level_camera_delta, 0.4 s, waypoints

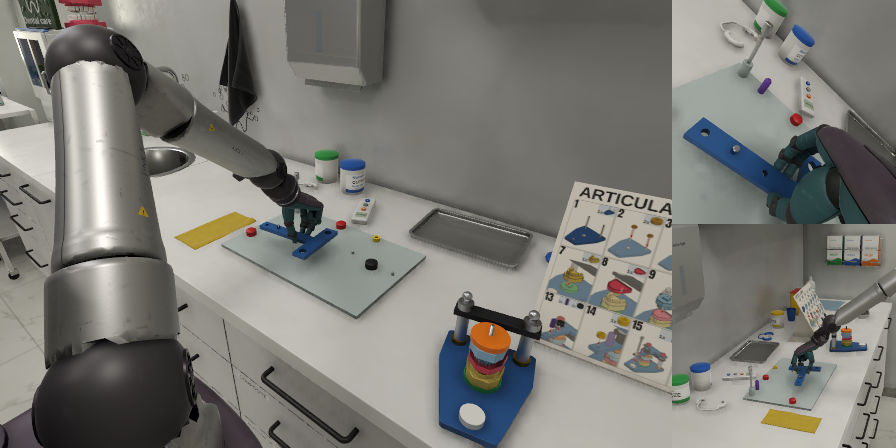R -89 481 837, 0 100 1, 52 -1 85, 24, tips 16 28 124, 24 67 125, 6 67 125, -10 41 58, -21 40 53. Base. Camera 549, 0 48 88, 100 1 0

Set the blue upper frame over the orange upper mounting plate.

R575435419500453499485t500509498i499497498m500495498r500501498l500501498 B500500500
